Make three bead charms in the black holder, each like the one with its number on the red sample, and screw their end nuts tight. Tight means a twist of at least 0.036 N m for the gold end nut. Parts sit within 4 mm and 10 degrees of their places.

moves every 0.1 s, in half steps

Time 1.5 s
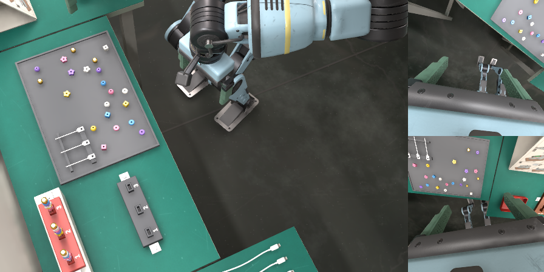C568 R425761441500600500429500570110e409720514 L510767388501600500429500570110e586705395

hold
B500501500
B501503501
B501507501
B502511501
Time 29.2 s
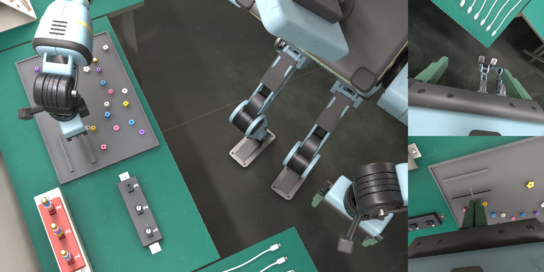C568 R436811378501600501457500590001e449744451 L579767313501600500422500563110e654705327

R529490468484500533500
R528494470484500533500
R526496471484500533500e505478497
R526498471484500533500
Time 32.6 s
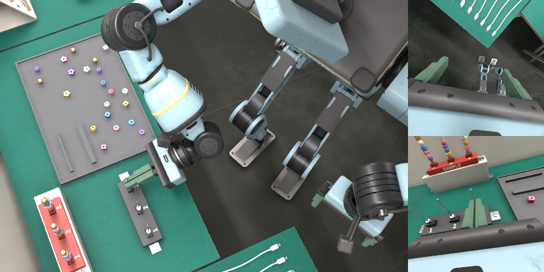C568 R466814347414534461458499591001e469749411 L579767313501600500422500563110e654705327

R498508500
R500504500500500500511
R500502500
hold
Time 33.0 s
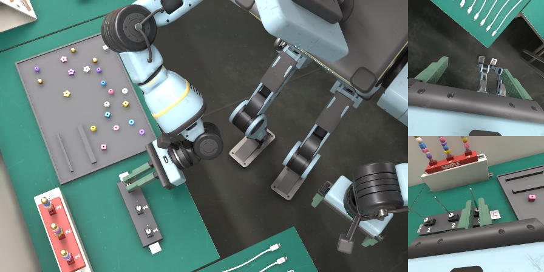C568 R466815347414534461458499591012e469750411 L579767313501600500422500563110e654705327

hold
R501498502
R514488512
R521474524500500498510
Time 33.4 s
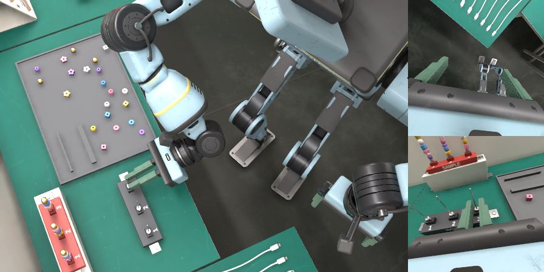C568 R468814348415534461458499591014e469749411 L579767313501600500422500563110e654705327

R500458543504500491500
R473450561508500483500
R461464575513500474500
R461484583516500469500
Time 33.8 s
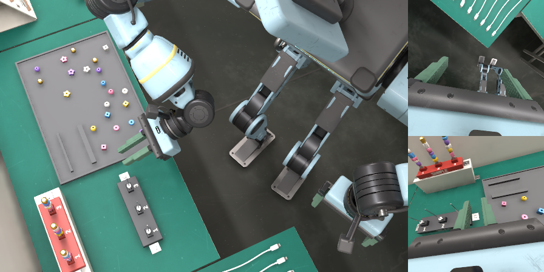C568 R462805363421550463457499591022e460739425 L579767313500600500422500563110e654705327

R467498583516500467500
R472506580516502467500
R473510576516502467500
R474510572514500466500
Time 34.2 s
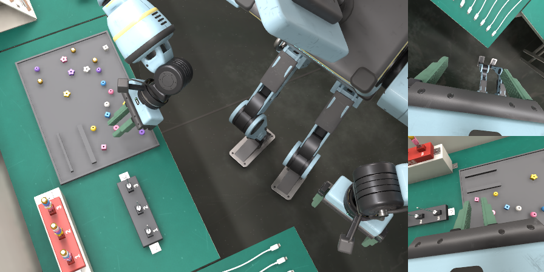C568 R456807380437572471458499591022e451736450 L579767313500600500422500563110e654705327

R476510570514500466500e484516607
R478508571516500467500e488526606
R478508571516500467500e496524600
R476508570516500467500e504514592
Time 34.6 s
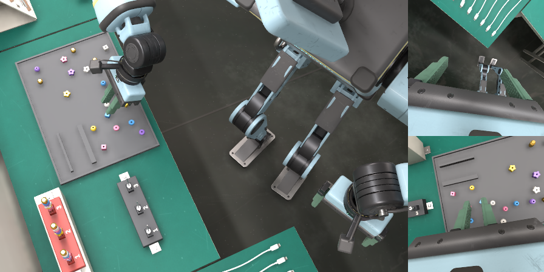C568 R452808394455587479457500590022e449740474 L579767313500600500422500563110e654704327

R476506572516500467500e509522580
R477504575516500467500e511532581
R476506581517500465500e514534576
R473512584516500467500e517530564
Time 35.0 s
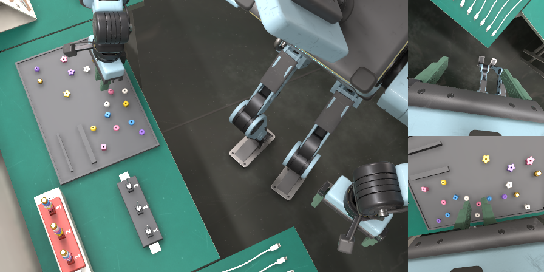C568 R446810413482598491457500590022e451746492 L579767313500600500422500563110e654705327

R474528582515500471500
R477544577515500473500
R482546557511500482500
R488538534504500493500
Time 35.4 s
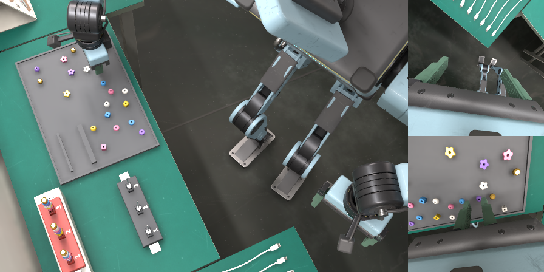C568 R442819428499600500456500590022e455752502 L579767313501600500422500563110e654705327

R495522513500500498500
R499508504
R500500500
hold
R500500500
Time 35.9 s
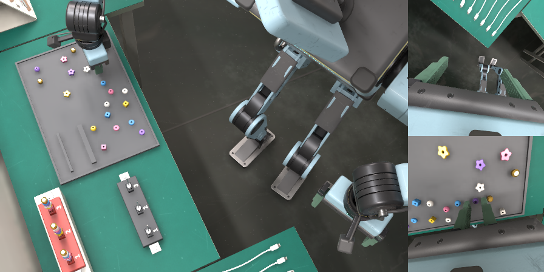C568 R442820429500600500457500590022e455753503 L579767313501600500422500563110e654705327

R502508500
R504518499
R504520499
R502518500500500500497
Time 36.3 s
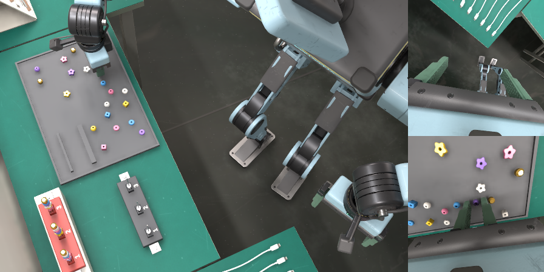C568 R442824429500600500457500590021e455753503 L579767313501600500422500563110e654705327

R500512500500500500497
R500508500
hold
hold
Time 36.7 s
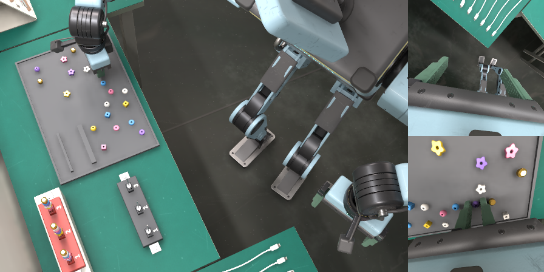C568 R442825429500600500456500590019e455754503 L579767313501600500422500563110e654705327

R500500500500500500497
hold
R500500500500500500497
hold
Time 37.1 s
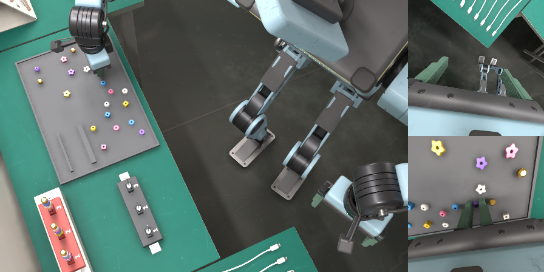C568 R442825429500600500456500590014e455754503 L579767313501600500422500563110e654705327

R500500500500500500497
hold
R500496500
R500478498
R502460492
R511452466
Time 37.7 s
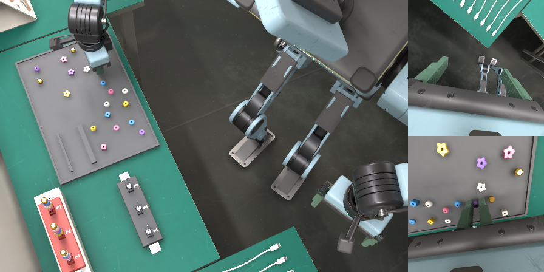C568 R443821428500600500457500590014e455753503 L579767313501600500422500563110e654705327

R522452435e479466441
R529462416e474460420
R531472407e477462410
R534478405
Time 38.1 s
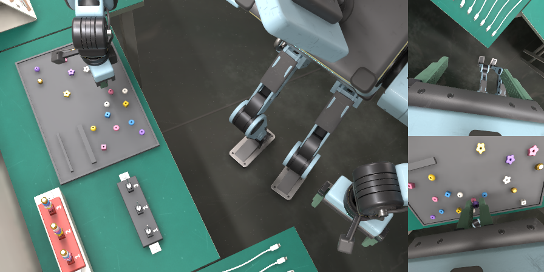C568 R448812411500600500456500590014e450745487 L579767313501600500422500563110e654704327

R534478405500500500507
R534478403
R532478403e502476402
R532478405e508474407
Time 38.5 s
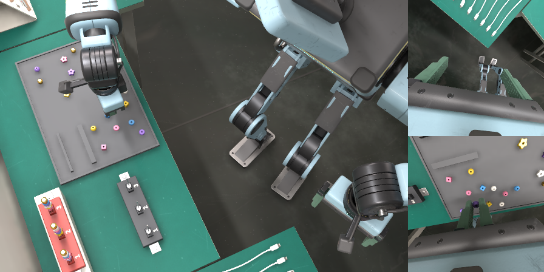C568 R455808392500600501457499590014e449740465 L579767313501600500422501563110e654705327

R532476405e514478409
R534478405e520486404
R534478403e525490407
R532482403e530494411
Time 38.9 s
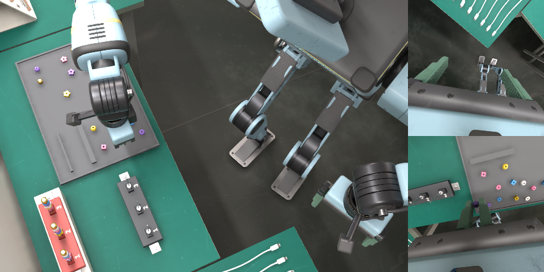C568 R463802368500600501457499590014e453736443 L579767313501600500422501563110e654704327

R532486405e537496408
R532492405
R535498401498500500500
R535502401
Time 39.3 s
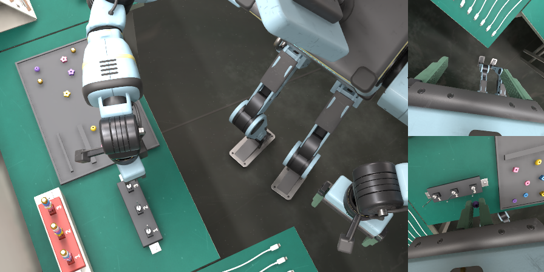C568 R470800347500600501457500590014e463737422 L579767313501600500422501563110e654704327

R532504403
R531504409
R527504414
R521504431
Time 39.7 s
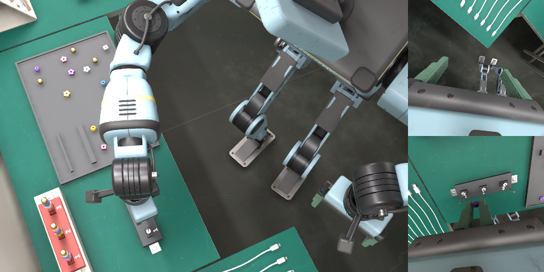C568 R477801326500600501457500590014e479743403 L579767313501600500422501563110e654704327

R516502450
R506500475
R502500492
hold
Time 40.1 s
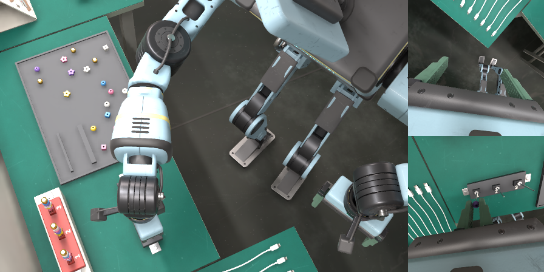C568 R479801320500600500457500590014e488745396 L579767313501600500422500563110e654704327

hold
R503508503
R507514504
R505514503
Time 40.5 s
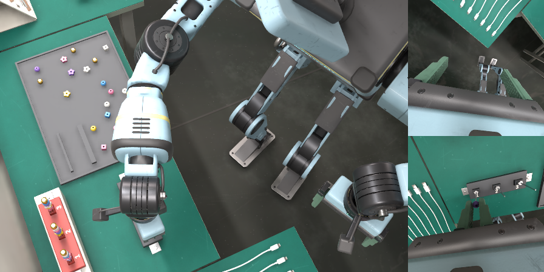C568 R480803320500600500457500590014e487746397 L579767313501600500422500563110e654704327

R501512502
R500510500
R500508500
R500506500
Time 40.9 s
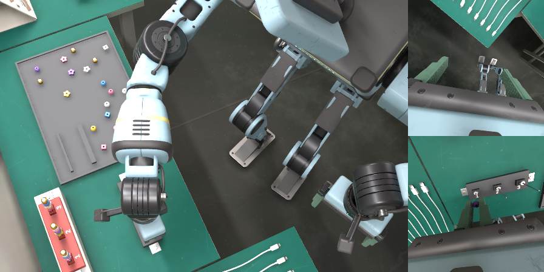C568 R480805320500600500457500590014e486747397 L579767313501600500422500563110e654704327

R500502500
hold
hold
R500512500
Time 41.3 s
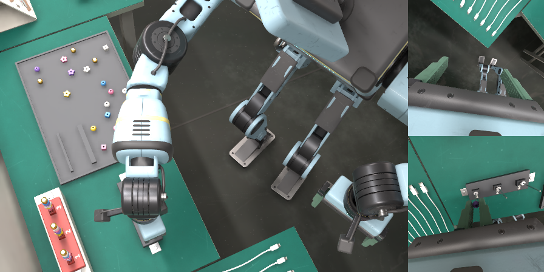C568 R480806320500600500457500590014e486747397 L579767313501600500422500563110e654704327

R500526498
R500540498
R500550500
R500544500
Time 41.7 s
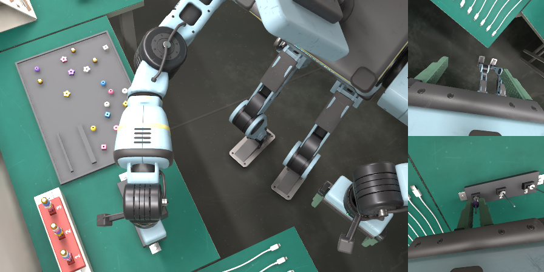C568 R480815320500600500457500590014e486751396 L579767313501600500422500563110e654704327

R500532500
R500518500
R500510500500500500510
R500504500500500500508
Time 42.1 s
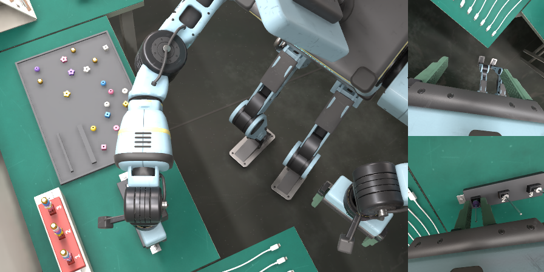C568 R480818320500600500457500590024e486754396 L579767313501600500422500563110e654704327

hold
hold
R500496500
R500478500
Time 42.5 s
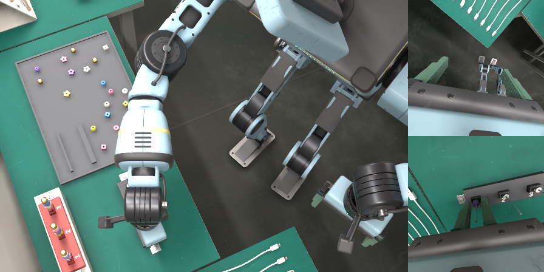C568 R480818320500600500457500590022e486754396 L579767313501600500422500563110e654704327

R500454502
R499428504
R498416510
R493440535e460448536 Le500502500
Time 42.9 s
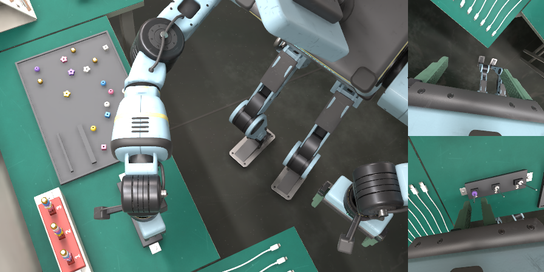C568 R480804321500600500457500590022e485746398 L579767313501600500422500563110e654704327

R487476563
R480494580
R479500594
R479504602
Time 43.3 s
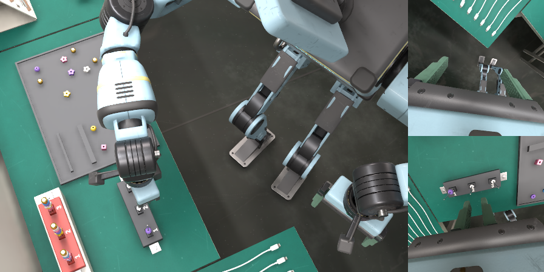C568 R476801341499600500457500590022e469738414 L579767313500600500422500563110e654705327

R478504606
R476506605e446486596
R476514605e454492594
R476520605e460500595
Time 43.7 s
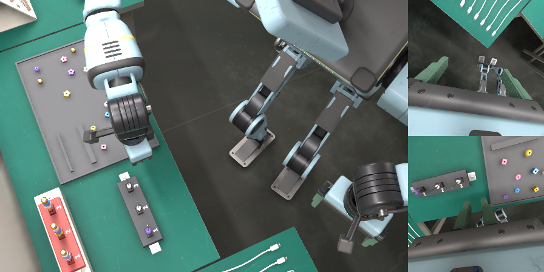C568 R471803364499600499456500590022e456735435 L579767313501600500422500563110e654705327

R479526604e466506597
R479526602
R477528601
R477528601
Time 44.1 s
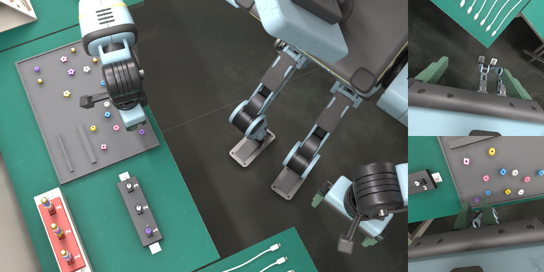C568 R467808383500600499457500590022e450738457 L579767313500600500422500563110e654705327

R479530602
R479530600e498520600
R479534596
R482534582
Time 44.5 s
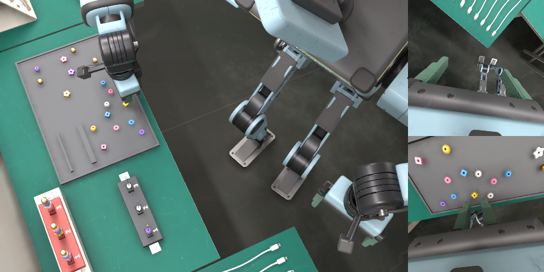C568 R462816408500600499457501590022e449743479 L579767313500600500422500563110e654705327

R488534559
R492528533
R497514514
hold
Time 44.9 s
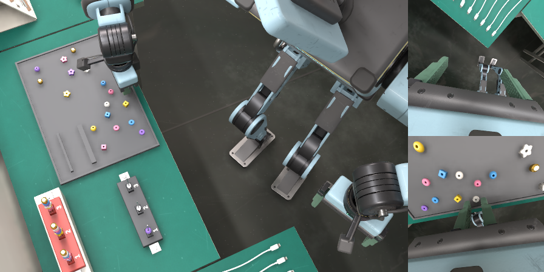C568 R460820414500600500456500590022e450748488 L579767313501600500422500563110e654705327

hold
R498510500
R498520500
R498522500
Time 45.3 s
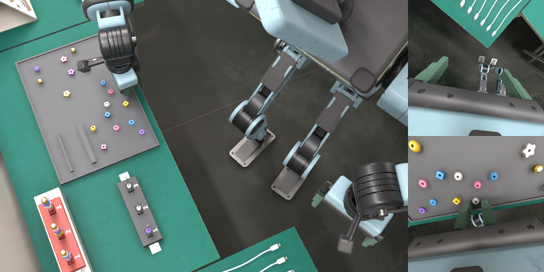C568 R460823414500600500457500590022e450748488 L579767313501600500422500563110e654705327

R500518500
R500512500
R500508498
hold
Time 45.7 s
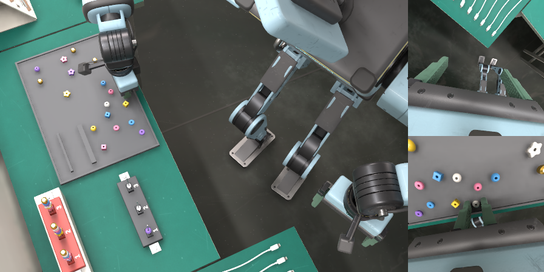C568 R460826414500600500457500590022e450749487 L579767313501600500422500563110e654705327

hold
R500500500500500500497
hold
R500500500500500500497
